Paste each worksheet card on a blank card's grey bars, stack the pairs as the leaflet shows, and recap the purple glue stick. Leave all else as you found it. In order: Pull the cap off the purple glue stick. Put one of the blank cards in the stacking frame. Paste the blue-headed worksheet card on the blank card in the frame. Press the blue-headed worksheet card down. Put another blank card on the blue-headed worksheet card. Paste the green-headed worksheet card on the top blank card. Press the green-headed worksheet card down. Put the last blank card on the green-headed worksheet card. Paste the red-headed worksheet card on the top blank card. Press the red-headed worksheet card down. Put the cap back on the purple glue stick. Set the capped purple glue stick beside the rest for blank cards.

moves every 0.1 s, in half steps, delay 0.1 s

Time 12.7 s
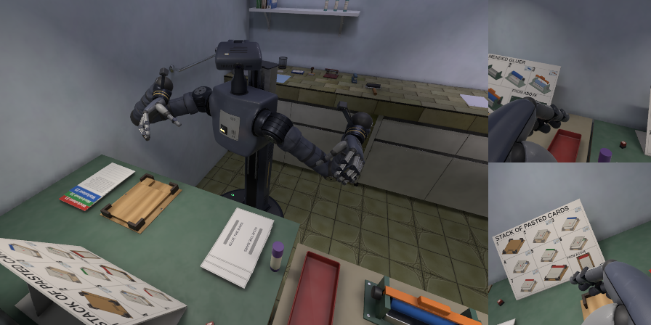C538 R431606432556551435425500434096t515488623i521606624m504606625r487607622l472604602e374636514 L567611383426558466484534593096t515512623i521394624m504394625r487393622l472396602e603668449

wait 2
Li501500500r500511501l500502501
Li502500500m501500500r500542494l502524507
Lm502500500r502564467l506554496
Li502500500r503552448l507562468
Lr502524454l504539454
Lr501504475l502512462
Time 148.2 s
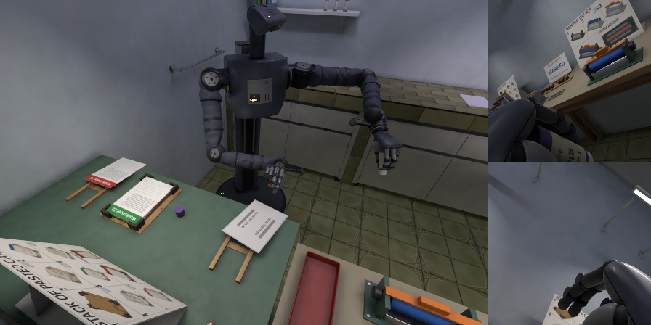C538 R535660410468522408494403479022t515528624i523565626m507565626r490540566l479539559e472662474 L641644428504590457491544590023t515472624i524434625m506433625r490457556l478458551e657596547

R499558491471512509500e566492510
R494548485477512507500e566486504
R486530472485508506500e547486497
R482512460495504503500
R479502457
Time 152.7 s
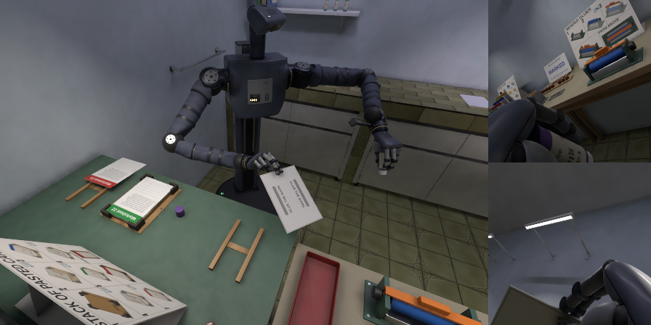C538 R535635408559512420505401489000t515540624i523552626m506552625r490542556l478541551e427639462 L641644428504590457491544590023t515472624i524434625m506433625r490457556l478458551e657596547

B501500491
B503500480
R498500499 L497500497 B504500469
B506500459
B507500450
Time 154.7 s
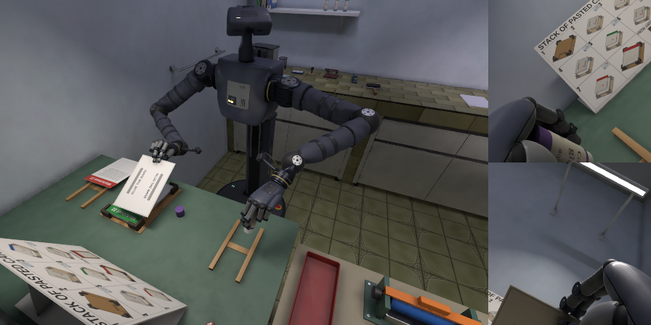C538 R421635425480512403495401488000t515540624i523552626m506552625r490542556l478541551e389639539 L506644359471590468560543567023t515472624i524434625m506433625r490457556l478458551e608597429

R503500499 B503500476
L504498501 B502500487
R504498499
L504500501
hold
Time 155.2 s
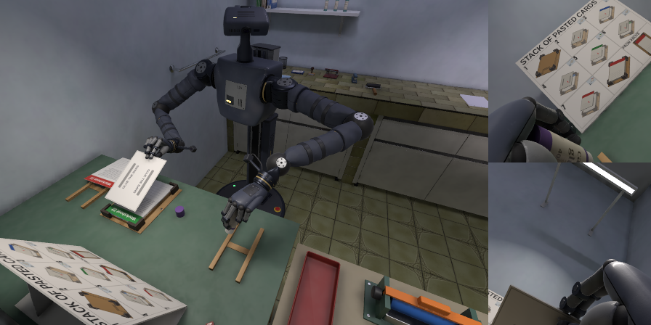C538 R414635429474512404494401489000t515540624i523552626m506552625r490542556l478541551e389640547 L496644359469590469564543563023t515472624i524434625m506433625r490457556l478458551e599596421

hold
hold
R497510497494498504500
R497522495490496511500
R497534495489496513500
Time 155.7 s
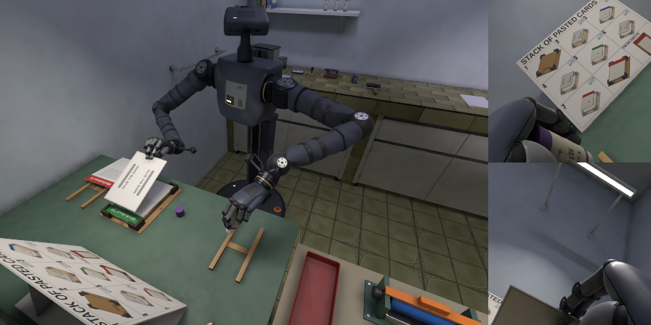C538 R414637429475509404497400491000t515540624i523552626m506552625r490542556l478541551e389640547 L496644359469590469564544563023t515472624i524434625m506433625r490457556l478458551e599596421

R497542497490496511500
R499544497493496508500t501516493m499491495
R499540497
R500530500497498501500
R502520501
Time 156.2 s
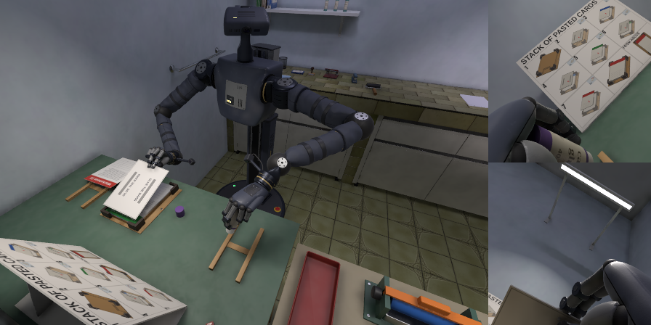C538 R414647428478501403505400498000t514540624i523552626m505552625r490542556l478541551e392643544 L496644359469590469564544563023t515472624i524434625m506433625r490457556l478458551e599596421

R501516503497500501500
R502514501
R506514500497500501500
R509510499496500501500
R507506498
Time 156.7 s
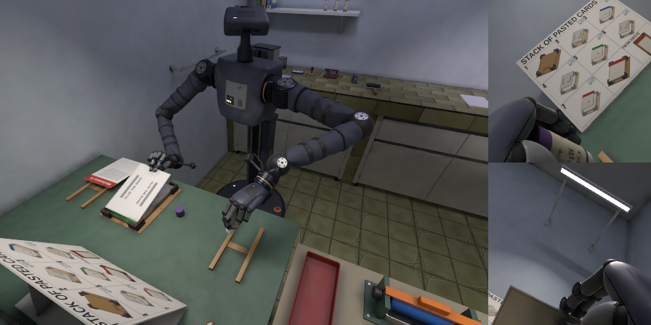C538 R415651428478499402506400500000t514540624i523552626m505552625r490542556l478541551e394645542 L496644359469590469564544563023t515472624i524434625m506433625r490457556l478458551e599596421

R504504499
R502510501496502499500
R499514502493504496500
R501516503492504493500
R501518503492502491500
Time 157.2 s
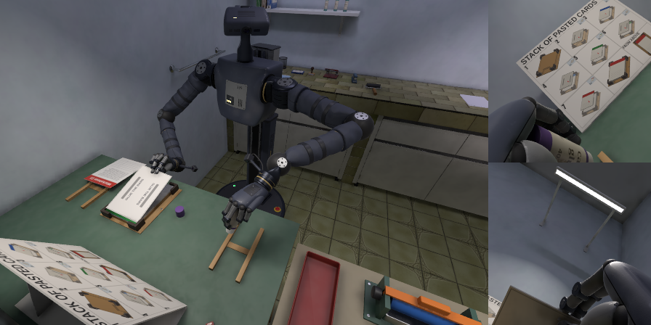C538 R415654428476495403503400504000t514540624i523552626m505552625r490542556l478541551e397648540 L496644359469590469564544563023t515472624i524434625m506433625r490457556l478458551e599596421

R499518502503502491500 Lt500489497i499504499m499507497
R496516501516502491500
R496516499522500491500
R496516499520500492500
R496508499512500496500 Lt500487497i500505499
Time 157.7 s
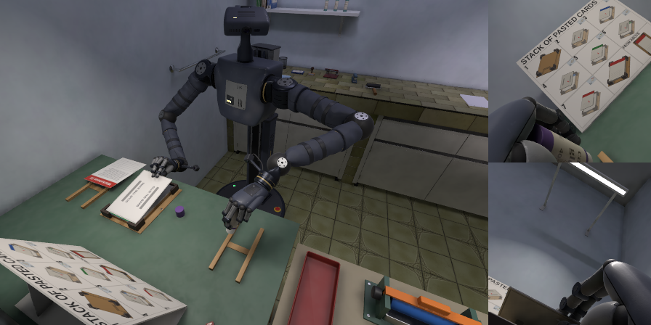C538 R415659428475506403495400495000t514539624i523551625m505551625r490542556l478541551e398649542 L496644359469590469564544563023t515472624i524434625m505434625r490457556l478458551e599596421

R498502499
hold
Li499505499
R500500500503500499500t501513496i498492497m500493497 Lt500489497i499504499
R498500499511500498500t500504499i500497499m500498499 Lt500490497m501506498
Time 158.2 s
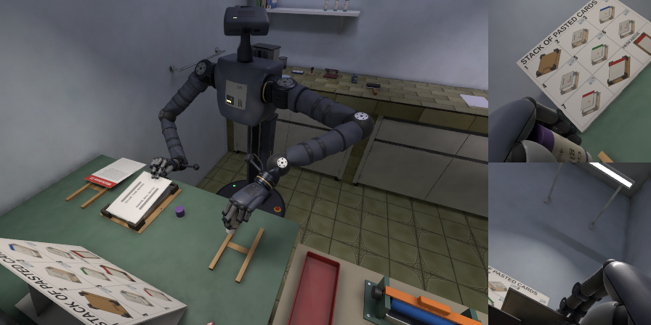C538 R414660428475510404493401491000t514539624i523551625m505551625r490542556l478541551e397649543 L496644359469590469564544563023t515472624i524435625m505434625r490457556l478458551e599596421

R497500497522500497500t500499500i500501500m500501500
R497500495529500495500t500499500i500503500m500503500e478478516 Lm500505498
R496500494532498494500t500498499i500505500m500504500 Lm500506498
R498500493533498496500t500497499i500505500m500505500 Lt501488497
R498500493531500496500t501494500i500508500m500507500r500500503l500499502 Lt501487497i499505499
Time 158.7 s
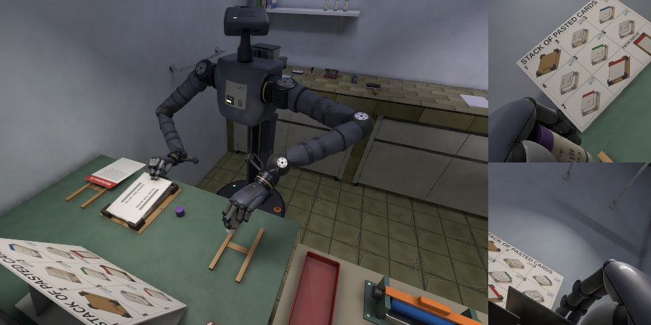C538 R414661427477533409489406469003t514536624i523554625m505554625r490542556l478541551e393645546 L496644359469590469564544563023t514472624i524435625m506434625r490457556l478458551e599597421

R499500496531500496500m501505500r500499504l501498505 Lm500507498
R501498498527498496500i501504500m501504500r500498507l500499504 L497498501
R504498508518498498500r500500504 L480498508501498498500t501488497
R507502517r500501503l500500502 L459496516503496497500
R507502523r500500502 L435494524505494497500t501490498i499504499m500506498
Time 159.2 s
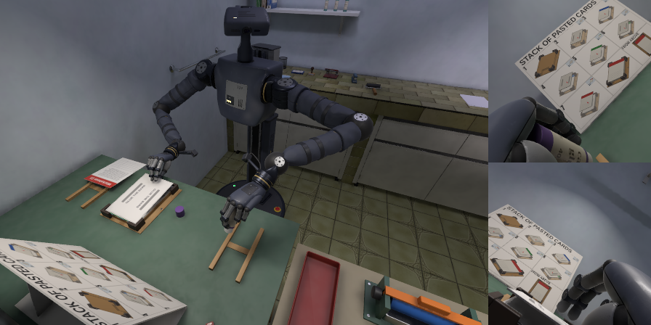C538 R414661427479553418487415448015t515531624i524561625m506561625r490541562l478540556e389640548 L493643360470590470564543564023t514472624i524435625m506434625r490457556l478458551e598597420

R506502525r500500502 L418492531506492496500
R506506521l500500502 L407494536506492494500t501491498
R508508520t500495500i500505500m500504500r500500502 L403492537506492494500m500505498e410506453
R509502530 L401492536506490494500i499503499
R511492544497504501500t500497500i500504500r500499501l501500501e495492528 L401490536506490494500t501491498
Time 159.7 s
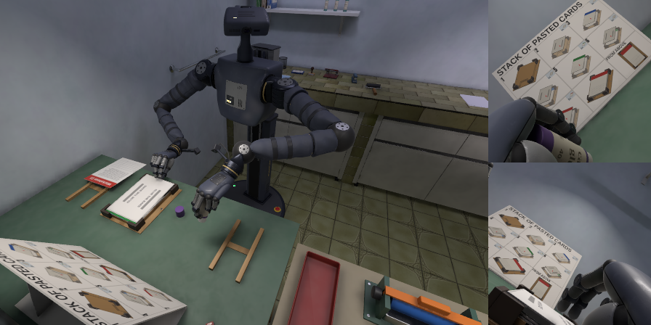C538 R417663433479553418487415448019t515528624i524563625m506563625r490541565l478540558e389640553 L471642369476593473561536571023t515472625i524435625m506434625r490457556l478458551e580600409

R503484560493514502500t500501500 L402490539506492494500
R495482570490524503500 L402490539506492494500
R488486578488530504500l500499501 L403492537506490496500t500490498i500504499e387494485
R479486580487532506500 L403492537506490496500
R461488578487530508500 L403490537506492494500
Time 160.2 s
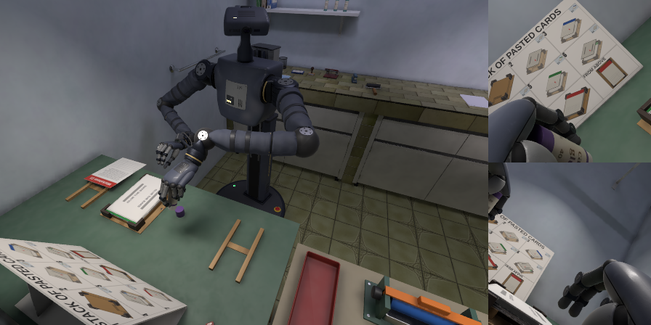C538 R415659451463546420481411458022t515528624i524565625m506565625r490540566l478539559e391641563 L444640379483596477556528578023t515472625i524434625m506434625r490457556l478458551e551600402

R440492572485524508500e496478549 L403492537506492494500
R422498562487514506500e485458552 L401492536506492494500t501491498
R411502552489506507500e483448551 L401492536506492496500
R406504548489502507500e485446545 L403494537506492496500t501492498i499503499
R407504544490502505500 L405500537506492496500
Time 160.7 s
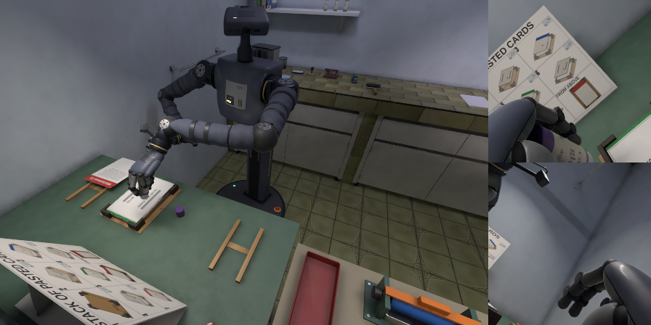C538 R396657469449534421481406471022t515528624i524565625m506565625r490540566l478539560e389633577 L418638389491598483551520584023t515472625i524434625m506434625r490457556l478458551e519599406

R412504542492500506500 L412512536503494497500t500492498m500504498
R419504538494500506500 L421524532501494498500t500491497
R437504529494500504500 L431536529501496498500t500490497i499504499m500505498
R458502519 L440542526t501488497i499505499m500506498e443512550
R480500510497502501500 L454540518t501485496i499507498m500508497
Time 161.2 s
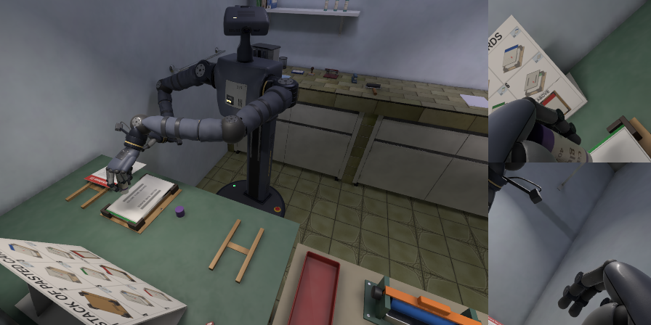C538 R375658479447527419485404478022t515528624i524565625m506565625r490540566l478539560e387623585 L396644399495599486547515587023t515472624i524434625m506433625r490457556l478458551e494600421

L468528512t501484495i499508498m500509497
L485516508t501484496
hold
Lt501485496m499508497
hold
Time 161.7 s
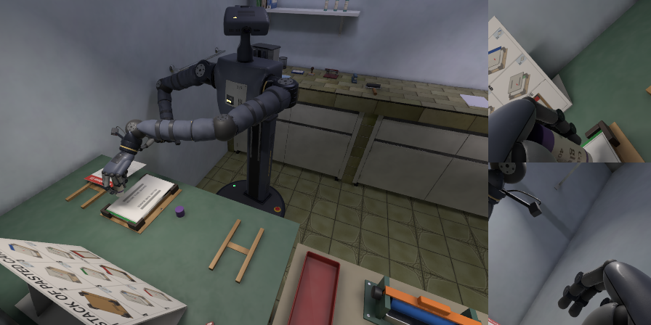C538 R373658479447526419486403479022t515528624i524565625m506565625r490540566l478539560e387622586 L390649401495599485547516587023t515472624i524435625m506434625r490457556l478458551e486602428

Lt501486497i499506499m500507498
Lt501487497i499505499
L508490496t501488497m500506498
L523474489t501489497m500506498
L545458479t500491498i499504499m500505499
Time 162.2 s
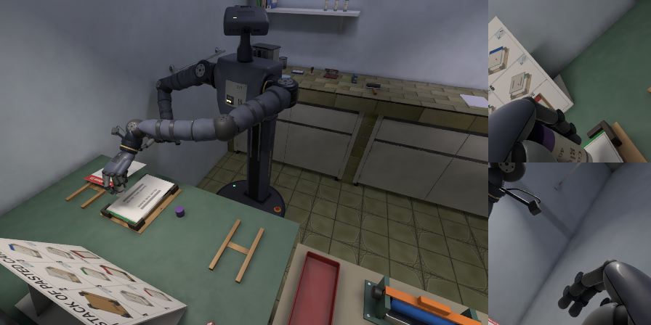C538 R373658479447526419486403479022t515528624i524565625m506565625r490540566l478539560e387622586 L392648401495599485547516587023t515472625i524434625m506433625r490457556l478458551e487602427

L567450472499502502500t500492498
L584454465497504503500i499503499e588478433
L598470461497506503500t500493498m500504498e603484434
R511498493503500499500t500501500 L604488461496508505500r500500501
R531494483505500497500t500506499i499497499m500497499r500500499l501500499 L606500460494510504500t500494498r500501501
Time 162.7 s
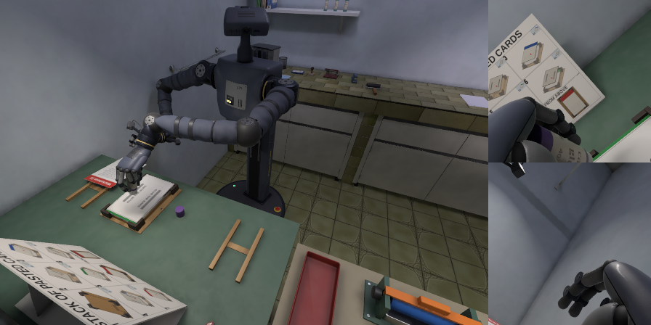C538 R374658479447526420486403478022t515528624i524565625m506565625r490540566l478539560e387622586 L412638392491598483549519585024t515472625i524434625m506433625r490457556l478458551e506598412

R556490471508500496500t500503500i500497500m500497500r501500500l501500500 L606508460494510504500t501491498i499504499m500505499
R577488459511500493500t500503500i500498500m500498500 L606508460494510506500t501487497i499505499m500506498e623508472
R591486451511500491500t501509497i499496499m500496498r500500498l500501498e501534465 L606508462494510506500t501485496i499506498e624502483
R596484448514500490500t500499500i500501500m500500501r499500500l500501500e505542455 L606508462494510504500m500507497r500499499e623502493
R596484446516500491500t500505498i500497499m500497499r499500499l500500499e510552446 L606510460494508504500t501487497e623504504
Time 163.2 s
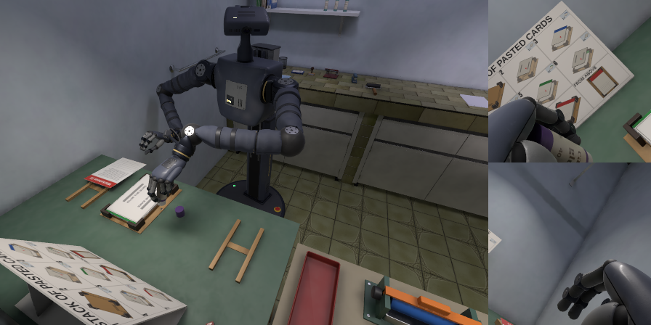C538 R392655469448536422480407470010t516536623i523561624m506561624r490540565l479539559e388628581 L440639381484596477556528578023t515472624i524434625m506433625r490457557l478458551e540600402

R596484442517498489500t499496502i501500501m500500501r500500502l500500501e516558436 L606508460494508506500e623502512
R581488437522500486500t500501500i500499500r500500501e517554425 L604508461492510506500e621498522
R556494428527500484500t501508498i499497499m500496499r500500498l500500498e514540416 L604508461494510506500
R534500425530500481500t500501500i500499500m500499500r500499500l501500500e507524411 L604508461494510506500
R519502424532498479500t500505499i500498500m500497499r500500499l501500499 L605508459494510506500
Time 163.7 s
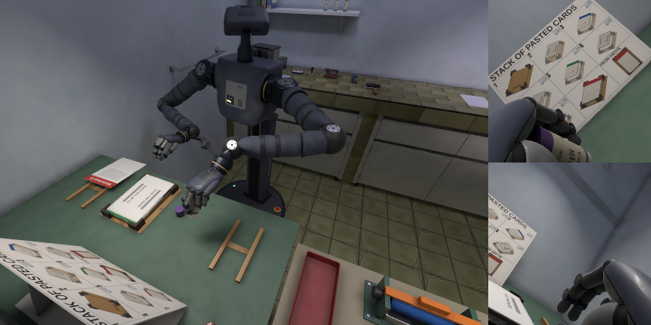C538 R413653452454557432468418453006t516539622i523560624m506559624r490540565l478539558e391641562 L468642370476593473560536571023t515472625i524435625m506434625r490457556l478459551e572600406

R514502429532498479500t499493502i501502501m500503501r500500502l500500502 L603508463494508504500t501487497i499505499m500506498
R512504434530500479500l500500501 L599506464494508504500t501488497
R508510446525500483500 L582504469494508504500m500505498
R507520462518500489500 L563504477494506504500
R503530480511500493500 L536502487
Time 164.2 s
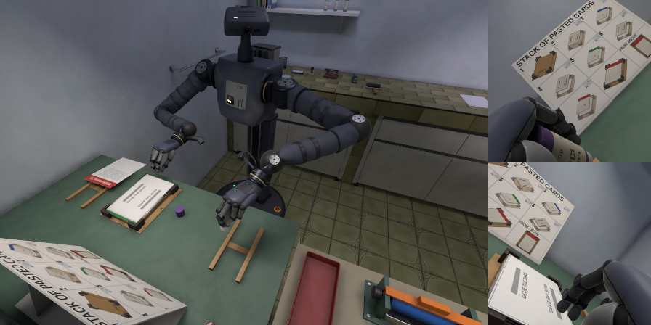C538 R416656435467580450456440433013t515533624i524561625m506561625r490540566l479539559e393643540 L493643360470590470564543564023t515472625i524435625m506434625r490457556l478459551e596597419

R500536494 L515500494t501489497i499505499
R498530499e503504505
R497516495 Lm500505499
R498502489
R498500487
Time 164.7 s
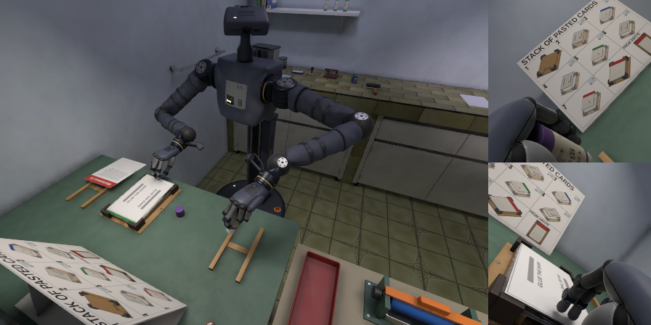C538 R416663432468582452455443432013t515533624i524561625m506561625r490540566l479539559e394644538 L496643359469590469564544563023t515472624i524434625m506433625r490457556l478459551e600597421

R498498489
R498498489
R499500491
Lt500490498i499505499
R501494504 Lt500491498
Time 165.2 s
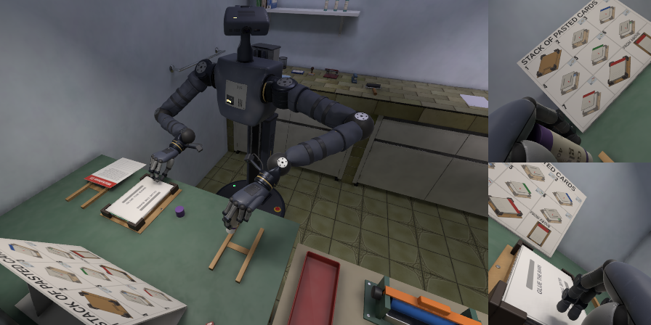C538 R416663429468582452455443432013t515532624i524561625m506561625r490540566l479539559e395644536 L496643359469590469564544563023t515472624i524434625m506433625r490457556l478459551e599597421

R501484511
R501470511 Li500504499
R501456504 Lt501491498m500504499
R499458515494500504500t500496500i500504500m500505500e487486506 L490500505t501492498
R495478539483500511500e487496540 L471498511503498499500i499503499
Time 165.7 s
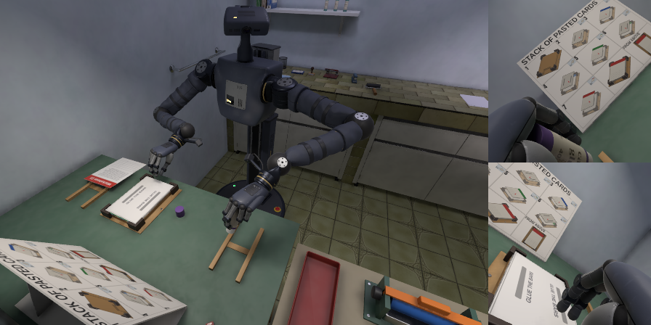C538 R416655431468582452455442432014t515532624i524561625m506561625r490540566l479539559e394643536 L496643359469590469564544563023t515472625i524435625m506433625r490457556l478459551e599597421

R491496563476500515500e490506573 L447494520505496497500
R489500575471500518500e494508587 L425492529506492496500t500493498
R489500576468500519500e497502590 L410492535504492493500t500492498e428508452
R489502575470500519500e498498586 L403492537506492494500t500491498m500504498e415506452
R479504573470500519500e496484587 L404492535506490494500t501489498i499504499m500505498e406506453
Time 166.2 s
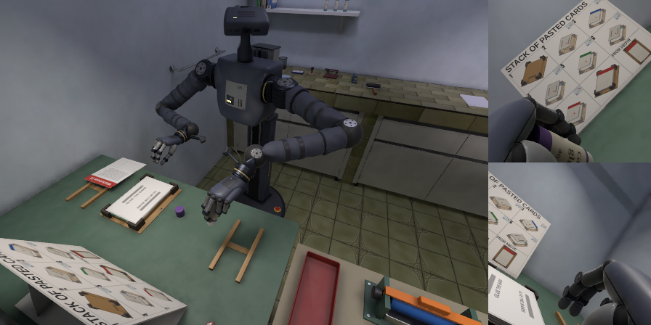C538 R413653448457562434465422449022t515529624i524565625m506566625r490540566l479539559e391643553 L478642366474592472562539568024t515472624i524434625m506433625r490457556l478459551e588599413

R458506574472500520500e491468588 L403492537506490494500
R436510571475500517500e486454584 L401490538506492494500t501489497i499505499
R420514562481500513500e484448571 L401490536506492494500
R411514552484500509500 L401492536506490494500t501490498i499504499
R407514549487500508500 L403494537506490494500t500491498
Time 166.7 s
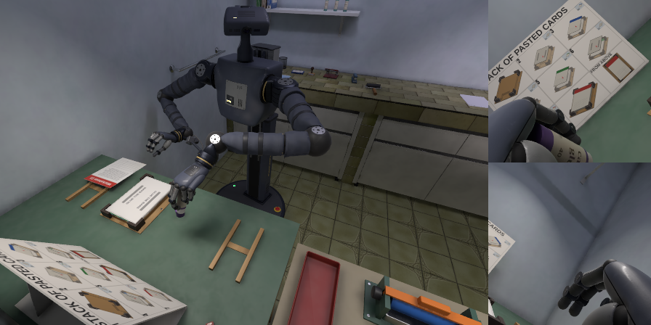C538 R398654466449539423479408467022t515529624i524565625m506566625r490540566l479539559e389634575 L452640376481595476558530576023t515472624i524434625m506433625r490457556l478459551e560600403

R412514548489500509500 L403492537506492496500e382492498
R417514546489500507500 L403490537506492496500
R430512538490500505500 L403490537506490494500
R448508529492502504500 L403492537506490494500t501491498i500504499m500504499
R469504517495502503500 L401494536506492496500
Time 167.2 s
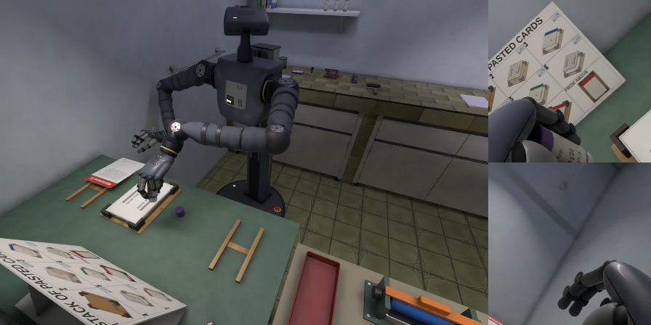C538 R376658478448528419485404477022t515529624i524565625m506566625r490540566l479539559e388623585 L426638386489598481552522582023t515472625i524434625m506433625r490457556l478459551e528599404

R487500506 L403498537506492496500t501492498e390490543
L409506537506492496500e397488549
L417516533503494497500
L425530529i499503499
L434542526
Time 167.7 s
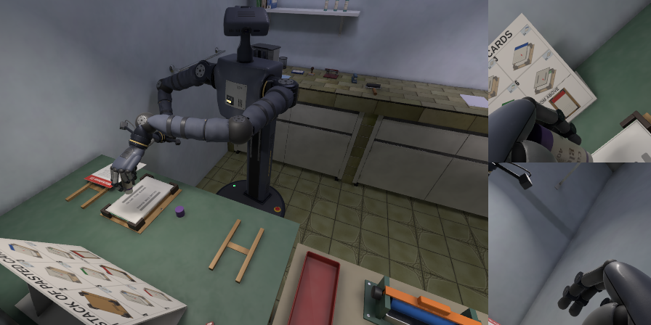C538 R374658479447526419485403478022t515529624i524565625m506566625r490540566l479539559e387623586 L402641396495599485547516587024t515472625i524434625m506433625r490457556l478459551e500598416

L448542522499500502500
L463534517t500491498i499504499m500505498
L478522509
L490510505500500500500t501490498i499505499
hold
